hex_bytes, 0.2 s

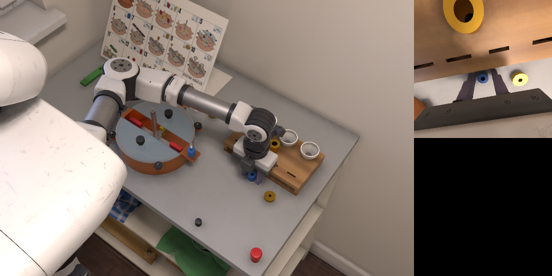R 132 1115 719, 0 100 0, 80 0 -61, 37. Base. Camera 1949, 0 80 61, 100 -1 0

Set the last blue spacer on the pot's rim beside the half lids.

800800800800800800FFF800800800
